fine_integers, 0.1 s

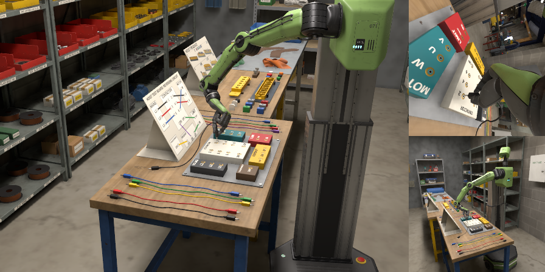R -83 -517 885, 56 -25 -79, 44 90 3, 1, tips 16 37 124, 16 59 126, 7 45 63, -10 43 56. Base. Camera 1807 -428 1676, -92 -7 -40, -8 100 1
-8343,-51672,88487,5671,24192,-1568,53,1574,3663,12448,1550,5950,12619,655,4484,6293,-1032,4283,5577,0,0,0

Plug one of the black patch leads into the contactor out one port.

-8258,-51653,88469,5649,24164,-1586,0,1671,4859,12055,1750,4710,12233,651,4486,6285,-1030,4287,5570,-10,0,-3
